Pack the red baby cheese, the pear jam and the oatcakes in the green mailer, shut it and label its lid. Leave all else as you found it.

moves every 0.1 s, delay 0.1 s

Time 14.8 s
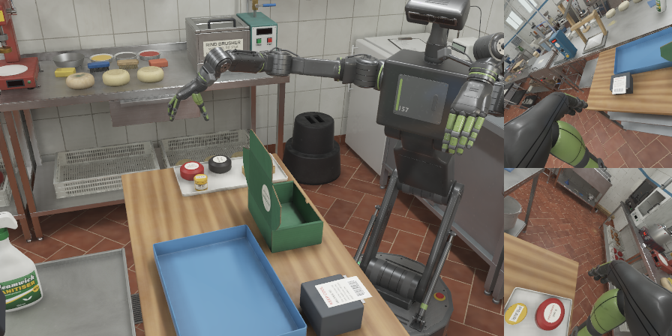C530 R453673639500600500400500504096t515488623i521606624m504606625r487607622l472604602e531642691 L625631515501600500559500580096t515512623i521394624m504394625r487393622l472396602e705621539

B505510495
hold
hold
hold
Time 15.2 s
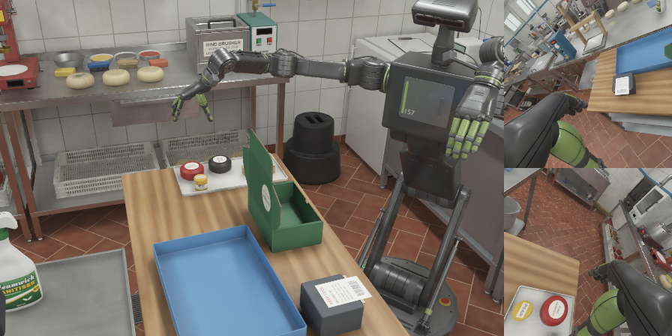C530 R456672637500600500400500505096t515488623i521606624m504606625r487607622l472604602e534642688 L625631511501600500561500579096t515512623i521394624m504394625r487393622l472396602e706621533

hold
hold
hold
hold
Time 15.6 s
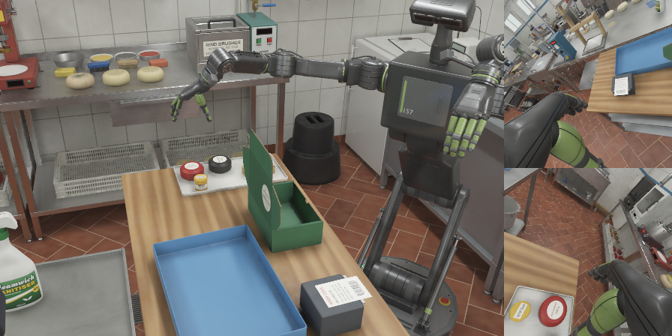C530 R455673638500600500400500505096t515488623i521606624m504606625r487607622l472604602e534642688 L624630512501600500561500579096t515512623i521394624m504394625r487393622l472396602e706621534

hold
hold
hold
R501507500 L507506500502499503500t500492501i500507501m500508500r500508500l500506503
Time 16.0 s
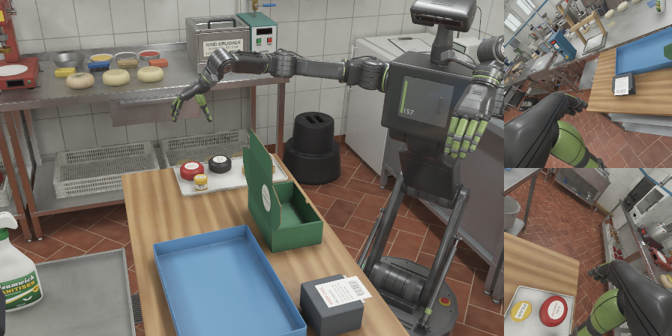C530 R455673638500600500400500505096t515488623i521606624m504606625r487607622l472604602e534642688 L624631512501600500561500580096t515512623i521394624m504394625r487393622l472396602e706621534

R500517500 L513514500505498507500t500489501i500512501m500512500r500512500l500509505
R499527501 L518521500507498511500t500487501i500514501m500512500r500512500
R499535501500501501500 L521525500508498514500t500488500i500511500m500512500r500512500l501506503
R498540501 L523529500509497515500t500488500i500511500m500512500r500512500l501509503
